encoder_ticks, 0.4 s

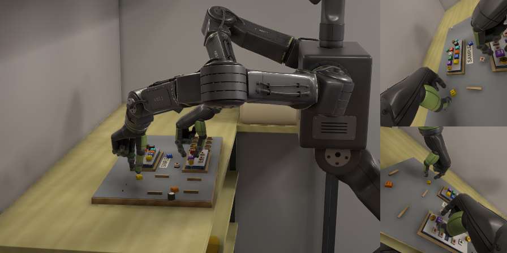R joints 112 8 -113 121 62 -75 119, 391 40 65, 0 4 -100, 100 3 0, 9, tips 15 30 125, 15 64 125, 7 43 73, -10 40 66, -21 38 58. L joints 106 46 -118 97 107 -36 -12, 523 146 56, 0 0 -100, -58 82 0, 14, tips 15 -26 125, 15 -67 126, 6 -44 75, -10 -40 66, -22 -39 60. Torso joints 342. Base. Camera 174 1693 581, 13 -96 -26, -99 -13 0
3319,2138,766,3420,2756,1192,3405,9,15,30,125,15,64,125,7,43,73,-10,40,66,-21,38,58,3253,2566,711,3153,3266,1635,1911,14,15,-26,125,15,-67,126,6,-44,75,-10,-40,66,-22,-39,60,342,0,0,2048

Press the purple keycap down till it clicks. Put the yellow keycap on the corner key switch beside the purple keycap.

3313,2159,756,3401,2737,1228,3391,9,15,29,125,15,64,125,7,43,74,-10,40,66,-21,39,59,3241,2563,691,3177,3224,1670,1950,12,15,-30,125,15,-64,126,6,-44,75,-10,-41,65,-21,-39,59,343,0,0,2048
